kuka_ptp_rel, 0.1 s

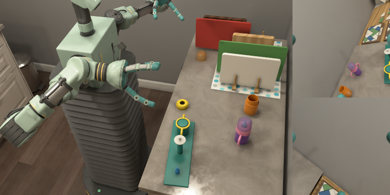R joints 17 102 29 133 -124 61 -59, 440 -343 597, 98 16 -14, 18 -98 12, 142, tips 0 -82 147, 71 41 147, -71 41 147. L joints 63 62 -3 142 -105 77 -90, 370 175 534, 61 -77 -16, -79 -60 -14, 142, tips 0 82 147, 71 -41 147, -71 -41 147. Torso joints 489. Base. Camera 686 -1032 1259, -27 65 -71, 95 29 -9

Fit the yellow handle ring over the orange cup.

R: PTP_REL {A1 -0.10, A2 0.14, A3 0.05, A4 0.04, A5 -0.04, A6 -0.07, A7 0.19}
L: PTP_REL {A1 -0.20, A2 0.06, A3 0.18, A4 -0.04, A5 0.12, A6 -0.05, A7 -0.12}
SET_base({forward 5.9, left 0.9, turn_left -3.30})
